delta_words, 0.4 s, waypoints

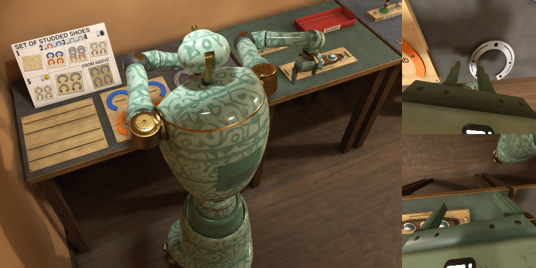R 457 1193 1332, 0 100 0, -86 0 -51, 110. L -10 1247 1262, 1 100 -1, 100 0 5, 38. Base. Camera 1303, -1 77 64, 100 1 0

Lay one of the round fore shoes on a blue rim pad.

R right 0 L right 15 down 18 near 11 ccw 9 B500500500
